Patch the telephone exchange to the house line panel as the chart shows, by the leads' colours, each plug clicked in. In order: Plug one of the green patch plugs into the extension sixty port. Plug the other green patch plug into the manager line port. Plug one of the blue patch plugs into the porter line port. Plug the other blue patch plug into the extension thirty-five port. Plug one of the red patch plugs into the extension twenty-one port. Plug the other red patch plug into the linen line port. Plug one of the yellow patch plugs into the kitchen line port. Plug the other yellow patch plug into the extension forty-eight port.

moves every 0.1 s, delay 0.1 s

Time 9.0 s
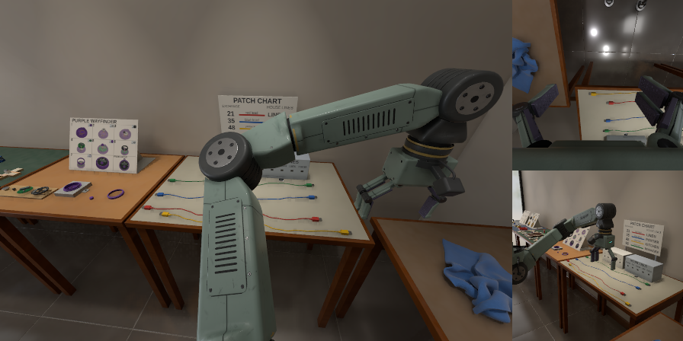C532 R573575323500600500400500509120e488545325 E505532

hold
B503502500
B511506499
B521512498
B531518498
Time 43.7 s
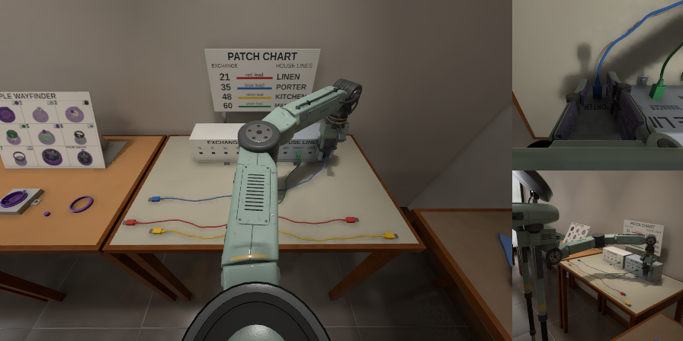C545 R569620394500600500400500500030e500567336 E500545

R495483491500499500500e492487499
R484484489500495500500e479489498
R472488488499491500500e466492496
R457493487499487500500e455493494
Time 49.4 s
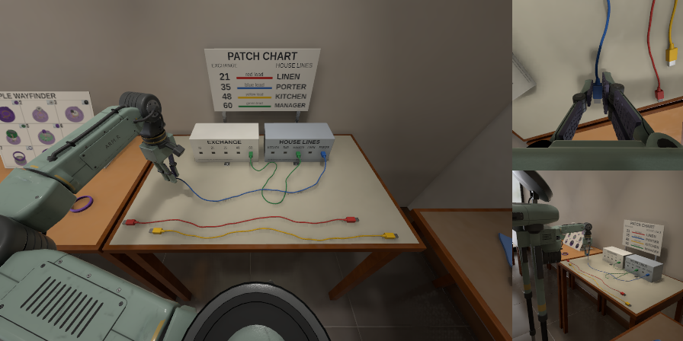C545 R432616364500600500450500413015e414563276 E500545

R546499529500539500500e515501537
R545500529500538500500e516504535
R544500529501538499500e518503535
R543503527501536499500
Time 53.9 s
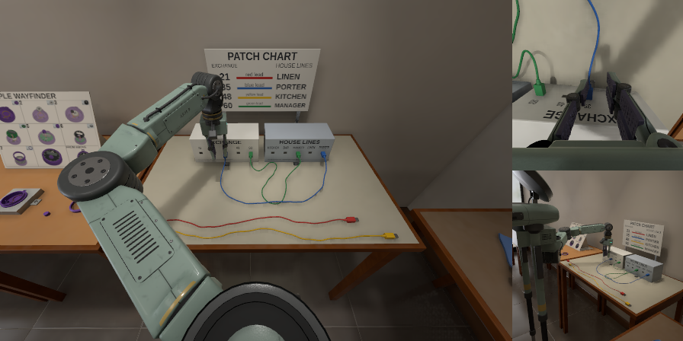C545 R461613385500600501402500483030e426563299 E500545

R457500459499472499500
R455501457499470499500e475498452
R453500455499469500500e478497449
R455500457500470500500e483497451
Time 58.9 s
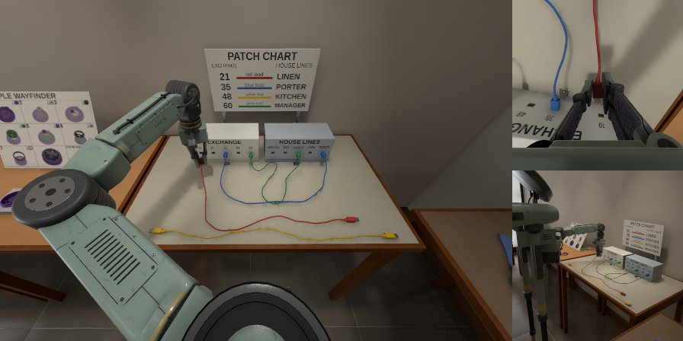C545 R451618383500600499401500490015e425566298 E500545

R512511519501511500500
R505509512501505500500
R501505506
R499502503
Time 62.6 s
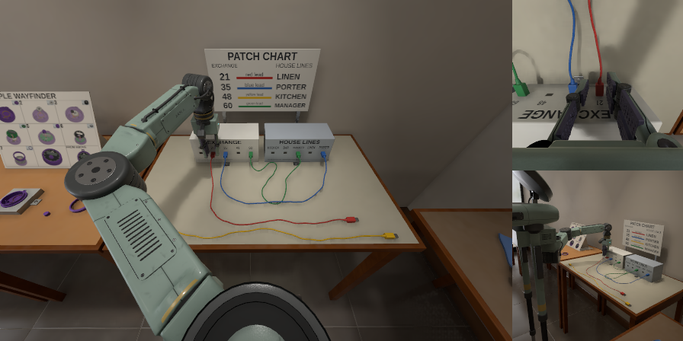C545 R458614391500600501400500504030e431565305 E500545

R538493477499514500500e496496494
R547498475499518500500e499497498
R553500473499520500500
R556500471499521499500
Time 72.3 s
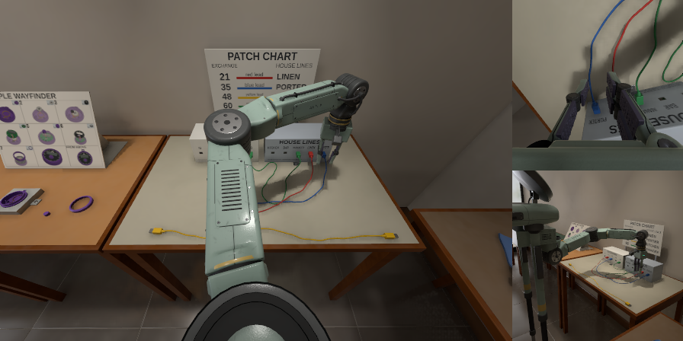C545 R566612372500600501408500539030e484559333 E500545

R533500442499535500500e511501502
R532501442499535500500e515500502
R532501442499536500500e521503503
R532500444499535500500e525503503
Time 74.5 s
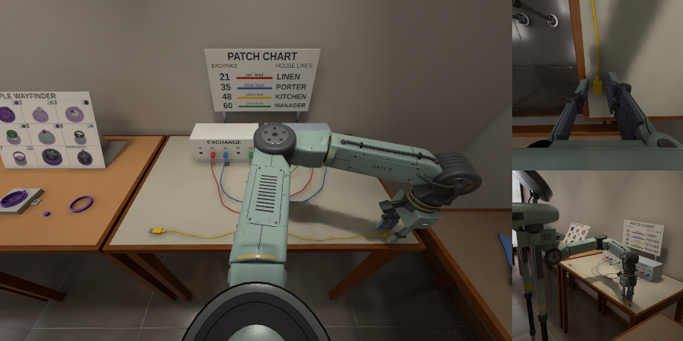C545 R597632314500600500503500600030e509570335 E500545

hold
R500501500
hold
hold
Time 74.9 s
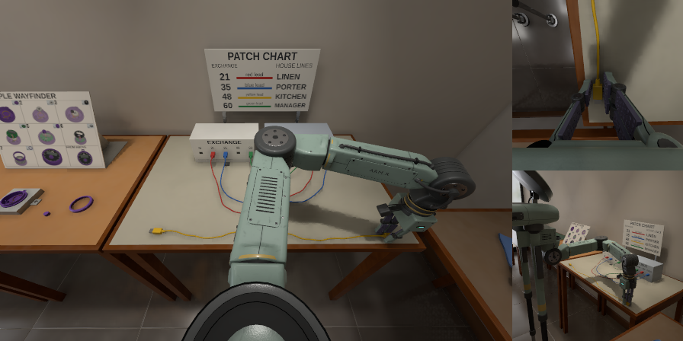C545 R597634314500600500503500600016e509571335 E500545

hold
hold
hold
hold
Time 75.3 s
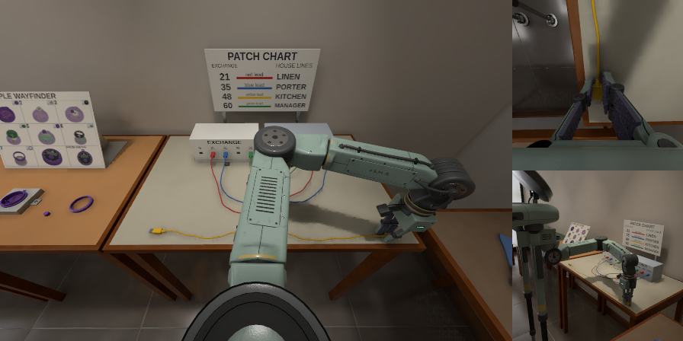C545 R597634314500600500503500600015e509571335 E500545

hold
R500492500
R499484501
R493476506500496500500e492486499
R485472513500492500500e483483499
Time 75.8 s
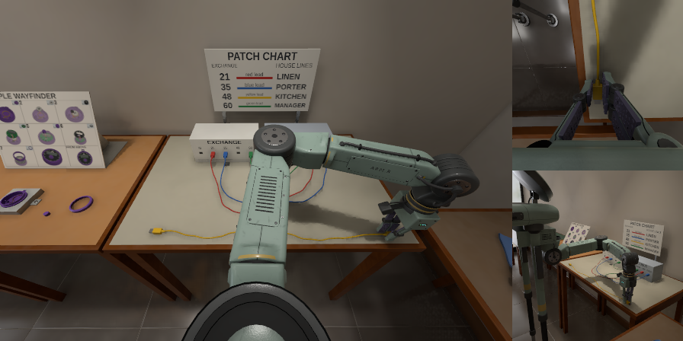C545 R597629315500600500503500600015e508568335 E500545

R474471523500486500500e472484499
R464475531499480500500e461486498
R456482538499475500500
R452489542500473501500
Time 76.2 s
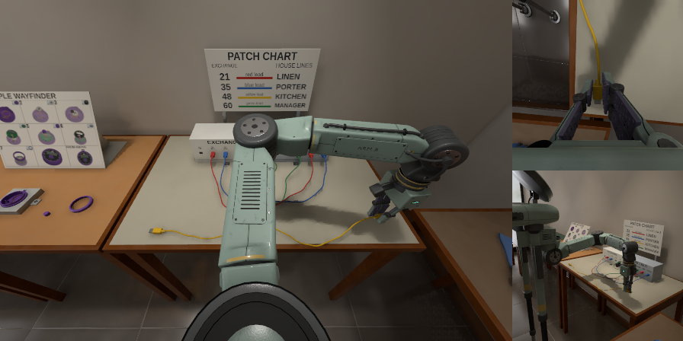C545 R584617326501600500477500597015e491562334 E500545

R451496543500472501500
R450499544500471501500e455498490
R450500544500472501500e459496488
R451500542500473501500e463497487
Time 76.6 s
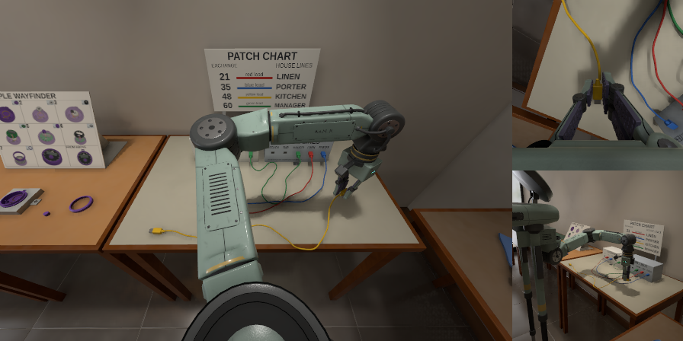C545 R562615345500600500439501579015e471561330 E500545

R450500543500472500500e467499487
R450500544501471500500e471499487
R451500543501472501500e477500489
R452501542500473501500e481500490
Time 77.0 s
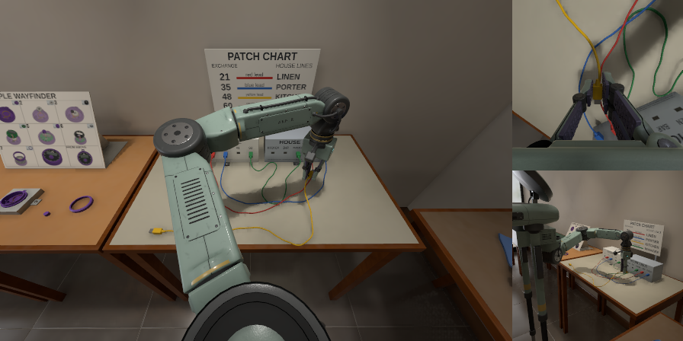C545 R541615365501600500411501546015e458561325 E500545

R455503539500475501500e485502492
R461506534501478501500e490503495
R470510529501482500500e495503498
R478512525501487500500
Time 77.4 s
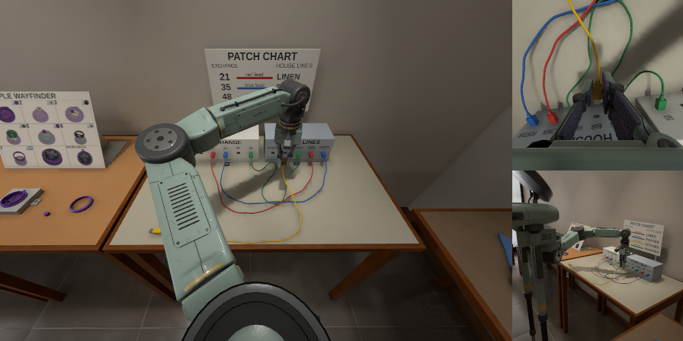C545 R522617381500600499401500510015e453563323 E500545

R487511517501493501500
R494509511501497501500
R499505506
R501501503500500500500
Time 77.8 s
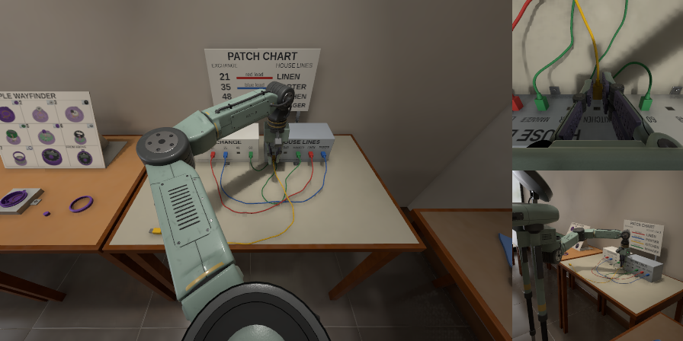C545 R516621388500600500400500500015e454565324 E500545

R501500501
R500500500
hold
hold
hold
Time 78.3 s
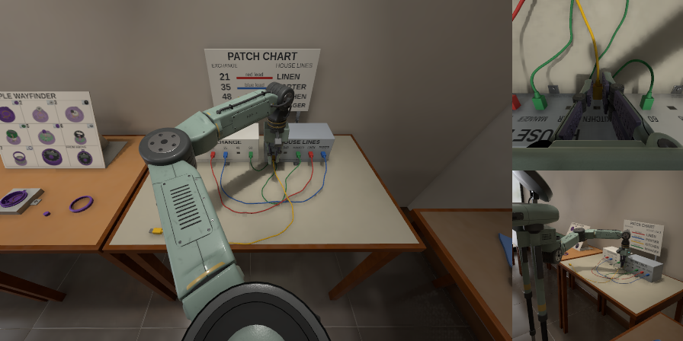C545 R517622389500600500400500501015e454565324 E500545

R500500503
R501500505
R501500506
R500500507
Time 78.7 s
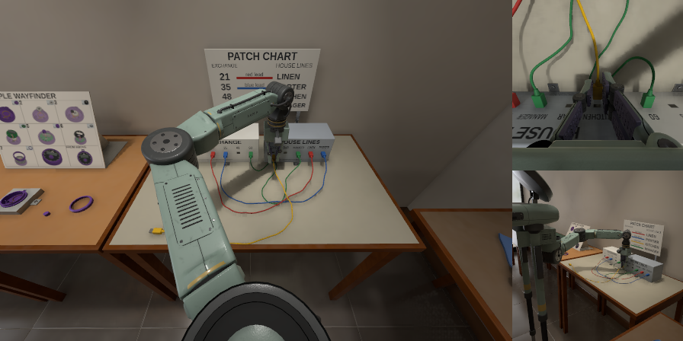C545 R517622391500600500400500501015e456565325 E500545

R500500508
R500500508
R500500508
R500500508
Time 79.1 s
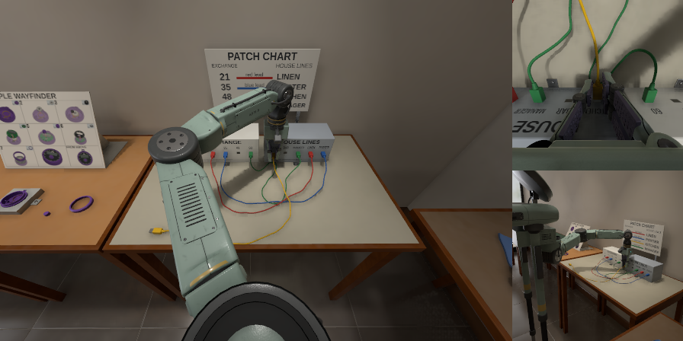C545 R517621393500600499400500501015e458566326 E500545

R500500508
R500500509
hold
hold
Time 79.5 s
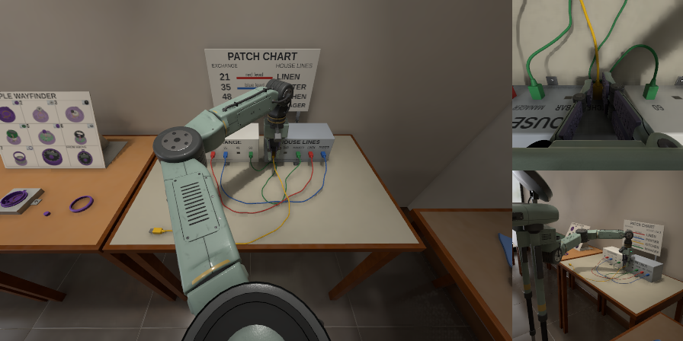C545 R517621395499600498400499501015e459566327 E500545

R500500503
R500500500502500499515
hold
hold
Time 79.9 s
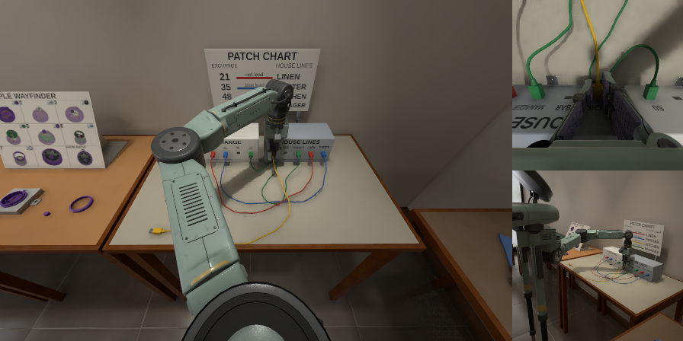C545 R517621395500600500400500500019e458566326 E500545

hold
hold
hold
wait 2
R500496498
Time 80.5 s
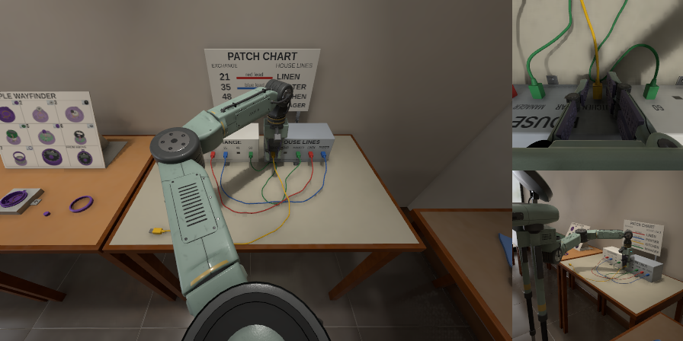C545 R517621395500600500400500501030e458566326 E500545

R500491496
R498485492500499500500e496488496
R494482488500497500500
R483484481500492500500
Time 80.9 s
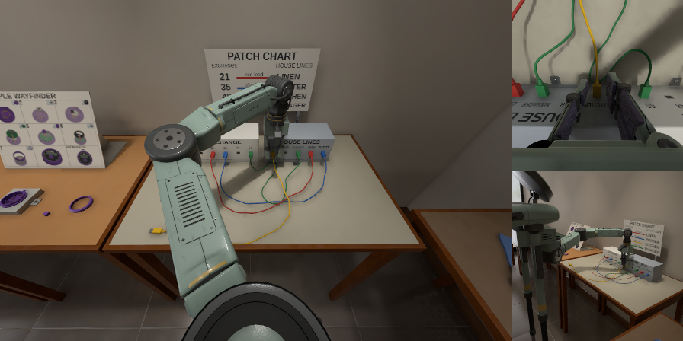C545 R516616391500600500400500498030e455562324 E500545

R472489474500487500500
R461494468499482500500e461492470
R453498463499477500500e456493462
R449500460499475500500e455495455
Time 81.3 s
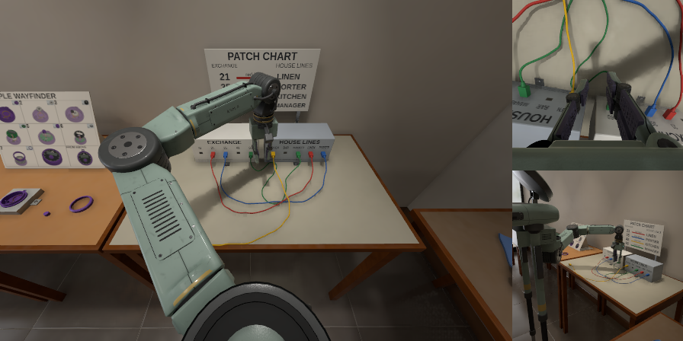C545 R500613378500600501404500472030e439559311 E500545

R447500458499474500500e457496450
R447500458499474500500e462496448
R447500459499474500500e466497445
R448500460499475500500e472496443
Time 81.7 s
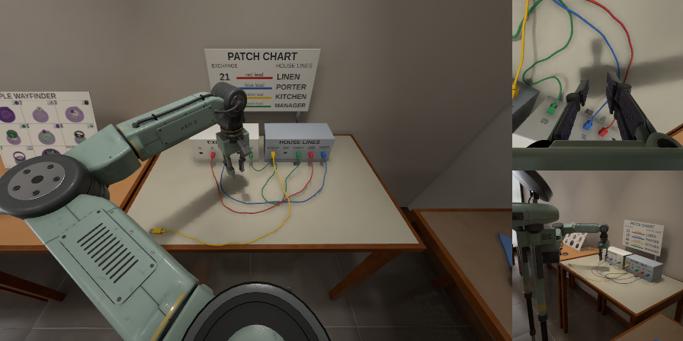C545 R477613360500600501422501438030e421557288 E500545

R446500459499474500500e476496440
R446500458499474500500e481497439
R447500459499475500500e486499440
R447501459499475500500e491500440
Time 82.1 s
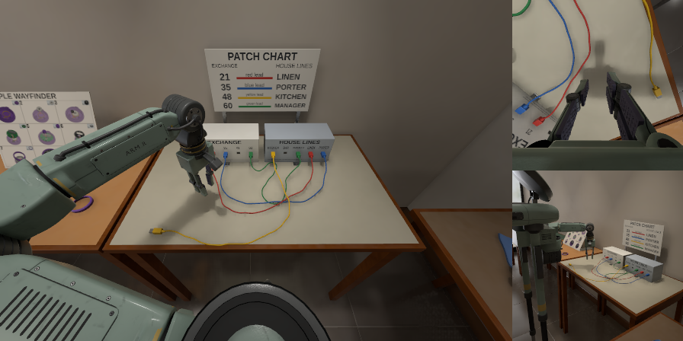C545 R453612342500600501451501413030e412556261 E500545

R449502460499475500500e495501442
R452508462499476500500e498505447
R458516468499480500500e500508457
R466524474499484500500e501510467
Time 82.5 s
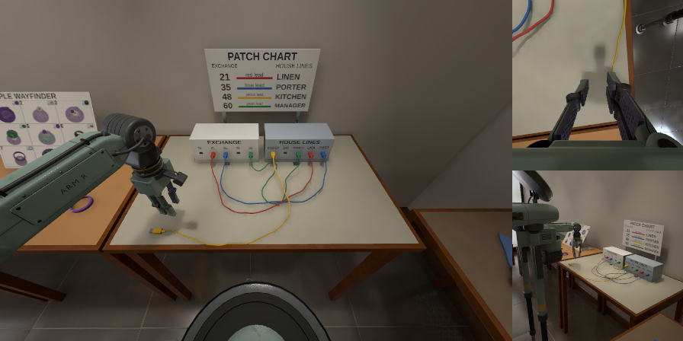C545 R432616326500600501485501401030e410558238 E500545

R476527481499488500500
R485522488500492501500
R493515495
R498507498
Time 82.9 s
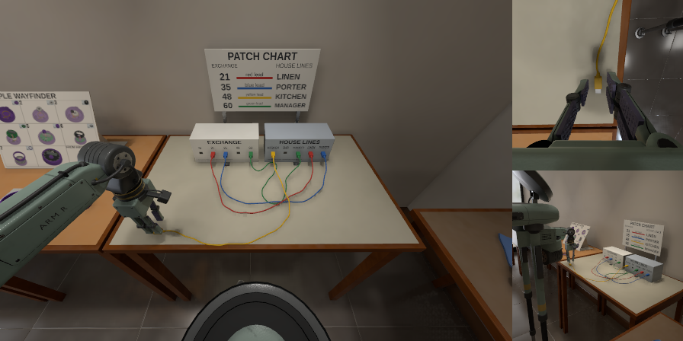C545 R425626320500600500497500400030e411563230 E500545

R500502500
hold
hold
R500504500
R500510500
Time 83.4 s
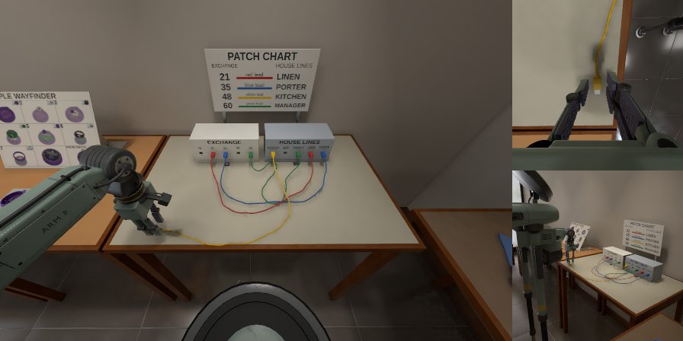C545 R424626320500600500497500400030e410564230 E500545

R500514500
R500515500
R500511501
R501507500500500500470
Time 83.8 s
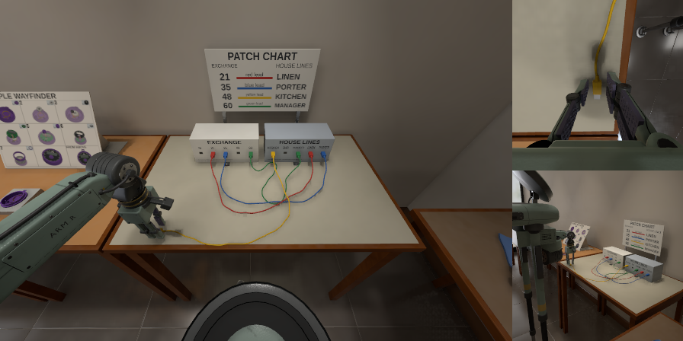C545 R425632320500600500497500400030e410567231 E500545

R500504500
hold
hold
hold
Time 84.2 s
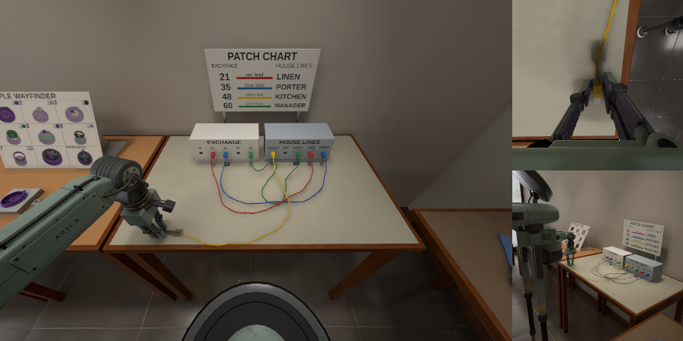C545 R425634320500600500497500400016e410567231 E500545

hold
hold
hold
hold
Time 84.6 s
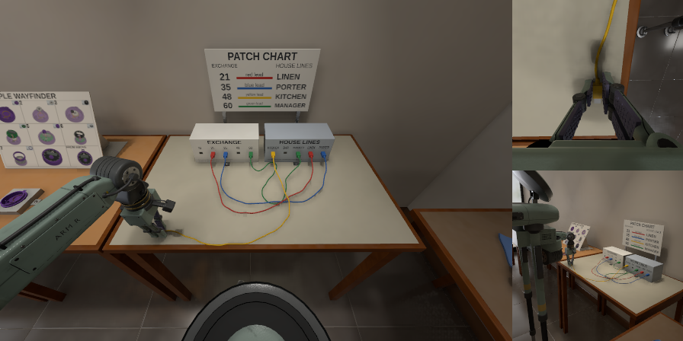C545 R425634320500600500497500400015e410567231 E500545

hold
R500493500e501493500
R501485501500501500500e502488502
R505477506500504500500
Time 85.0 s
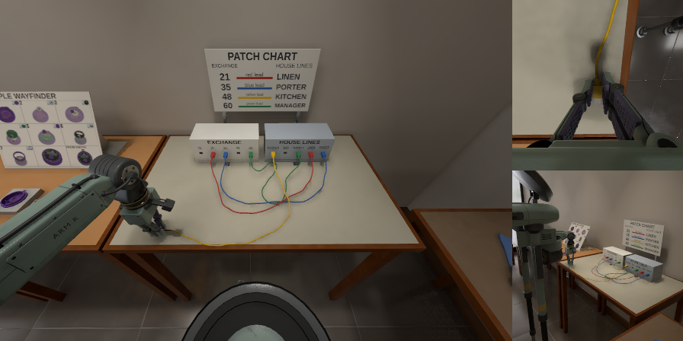C545 R425630320500600500496500400015e410565231 E500545

R511473513500508500500
R520472524499516500500
R528475534499523500500
R534482542500527500500e500492550
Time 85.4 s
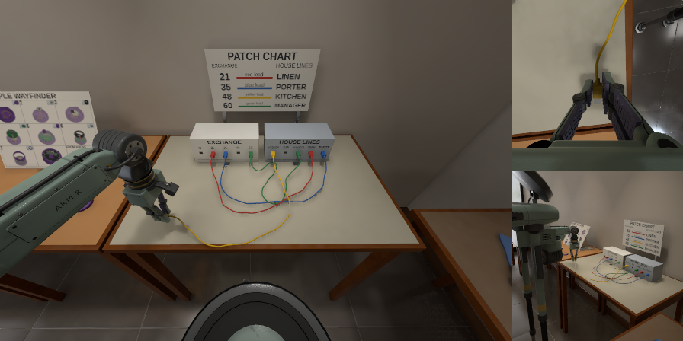C545 R433619330500600500474499404015e410560243 E500545

R539487547500531499500e503495558
R540494548500532500500e506501559
R540499549501532500500e510504559
R541500550501532500500e515505560
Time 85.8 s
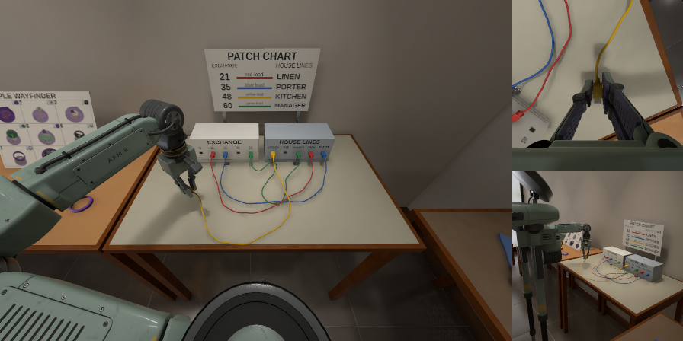C545 R451615351500600499431499427015e413559270 E500545

R540500548501531500500e519505556
R539501548501532500500e523506554
R537501546501530500500e526505550
R535504543501528500500e526506543
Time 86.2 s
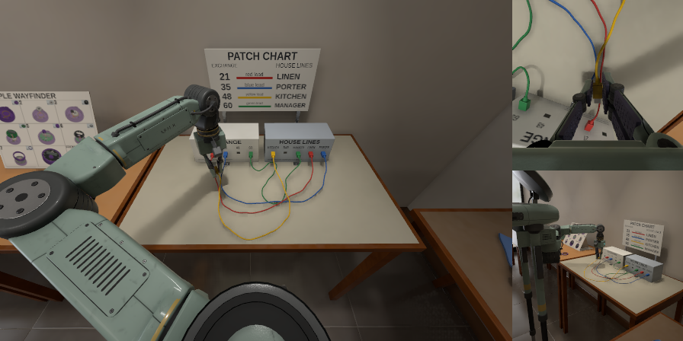C545 R469615372500600499405499467015e424561295 E500545

R530508538501524500500e525509537
R523511532501519500500e522508529
R517513527501514500500
R509511518501508500500
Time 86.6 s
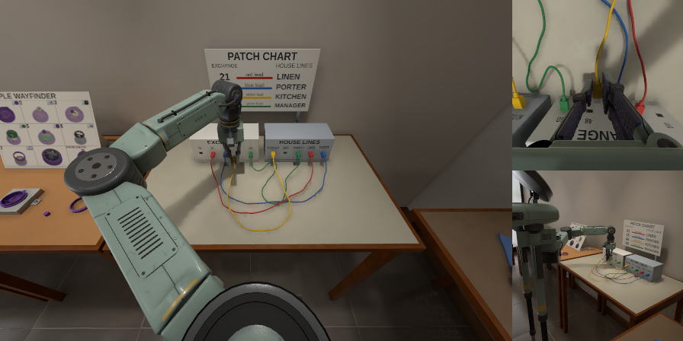C545 R480619386500600499400500498015e435565309 E500545

R502508510501503500500
R499504505
hold
R500500501
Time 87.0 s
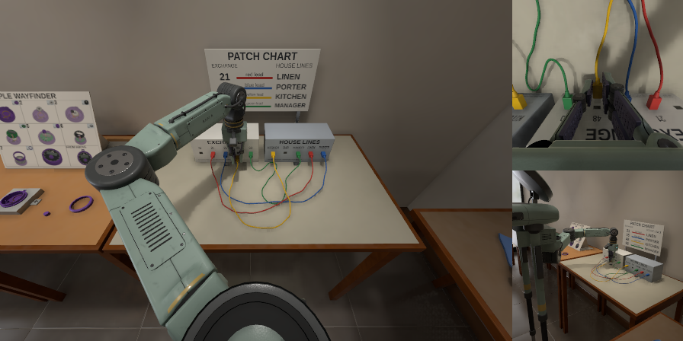C545 R481622389500600500400500500015e436566311 E500545

hold
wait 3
R500500503
R500500505
R500500506
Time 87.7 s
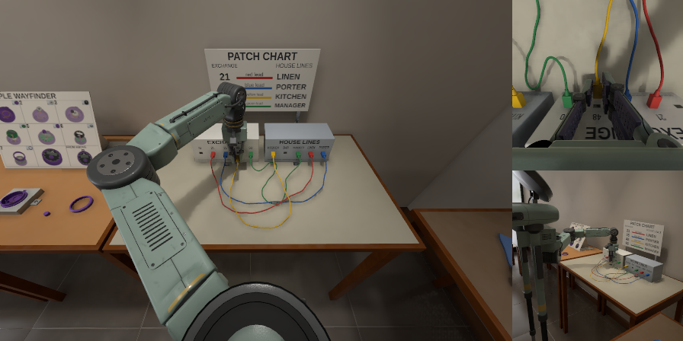C545 R481622391500600500400500500015e437567312 E500545

R500500507
R500500508
R500500508
R500500508501500500500
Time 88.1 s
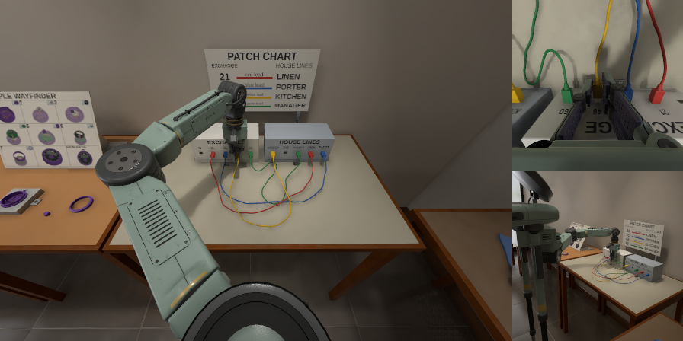C545 R481622394500600499400500500015e440567314 E500545

R500500508
R500500508
R500500509
hold
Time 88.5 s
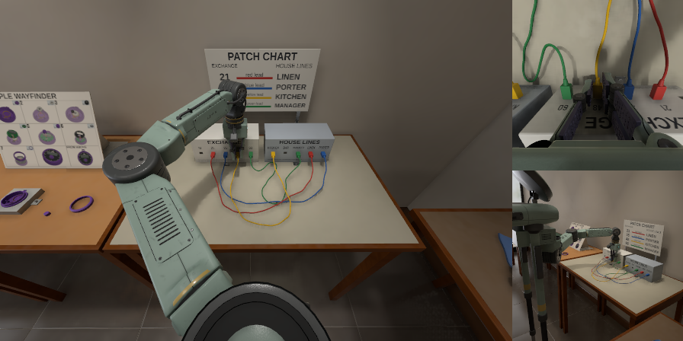C545 R481622396500600498400500500015e441567316 E500545

hold
R500500502
R500500500501500500515
hold
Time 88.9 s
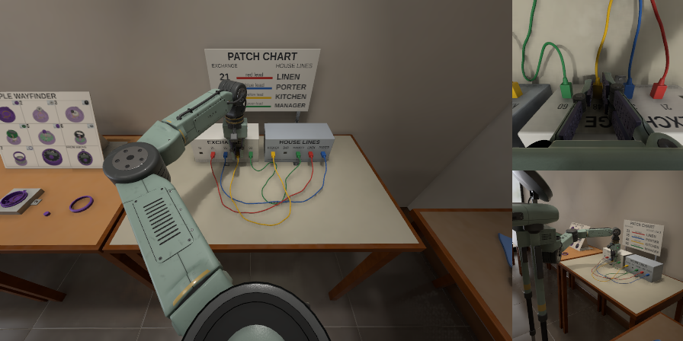C545 R481622395500600499400500500015e441567315 E500545

R500500500
hold
hold
hold
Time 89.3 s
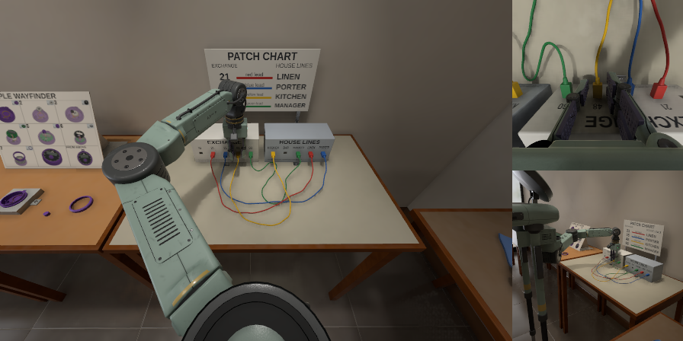C545 R481622395500600500400500500030e441567315 E500545

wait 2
R500493500e500493498
R500485498
R500475492
R500469484500500500540
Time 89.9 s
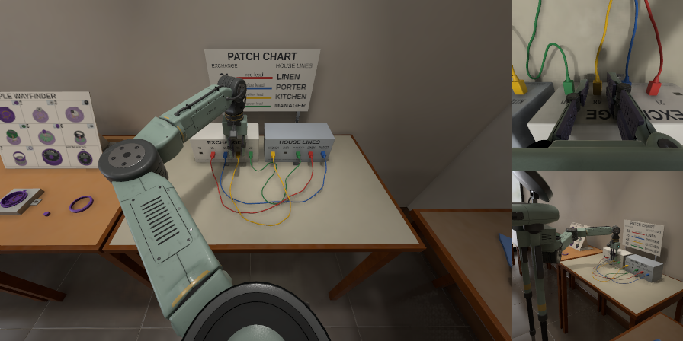C545 R481615394500600500400500500030e440564314 E500545

R499465476e488481483
R500466471e487480481
R500467469e487482480
R500470469e488484480
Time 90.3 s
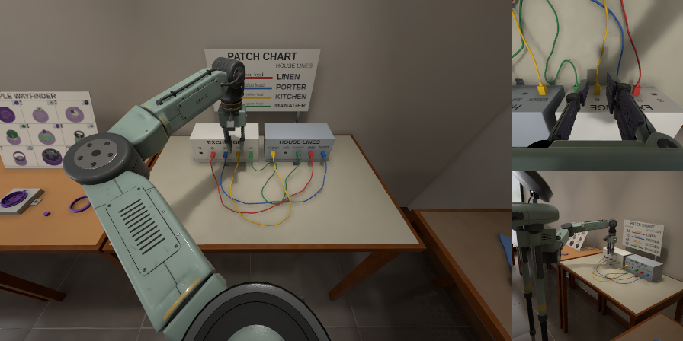C545 R481600382500600501400500500030e434556306 E500545

R500476472e489487481
R500481476
R500489483
R500496490
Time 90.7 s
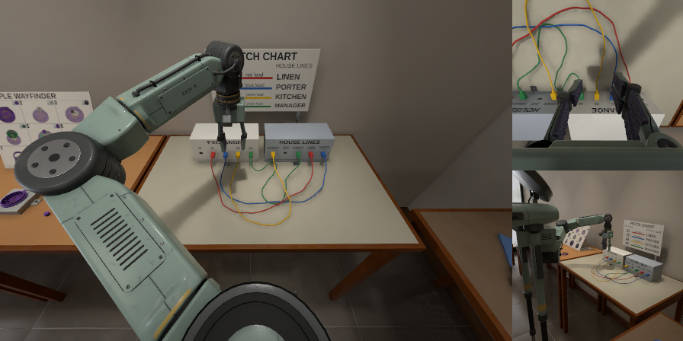C545 R481592372500600500400500500059e430551299 E500545

R500499495
hold
hold
hold
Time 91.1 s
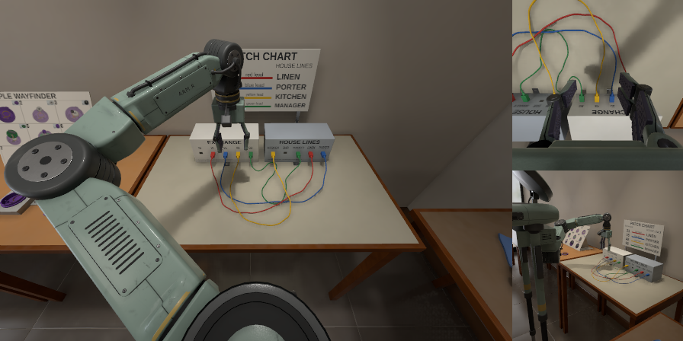C545 R481592370500600500400500500070e430551298 E500545

hold
hold
hold
hold
